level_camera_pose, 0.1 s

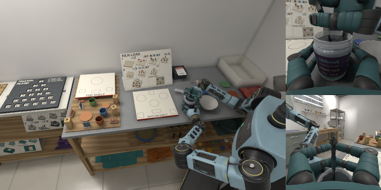R 330 771 730, -68 -9 -73, -73 0 68, 7, tips 19 -11 109, 19 12 109, -19 6 106, -19 -5 105. L 362 866 766, -4 9 100, 100 0 4, 77, tips 19 45 131, 19 -48 131, -19 -48 131, -19 45 131. Base. Camera 918, 1 72 70, 100 -2 0
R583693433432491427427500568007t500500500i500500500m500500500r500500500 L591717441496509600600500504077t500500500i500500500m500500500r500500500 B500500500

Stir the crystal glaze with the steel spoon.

R586693437432491427426500568000t500508495i500487489m500495495r500505497 L591717441496509600600500504062t500473496i500543492m500542492r500459491
